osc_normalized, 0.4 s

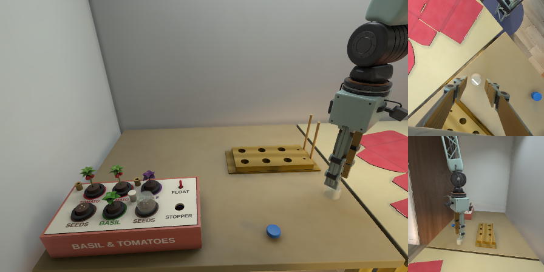R 242 -603 78, 0 0 -100, 77 64 0, 58. Base. Camera 606 -108 487, 1 -88 -48, -100 1 -4

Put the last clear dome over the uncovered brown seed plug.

[-0.007, -0.003, -0.152, 0.000, 0.000, 0.000, 0.34, 0.000, 0.000, 0.000]
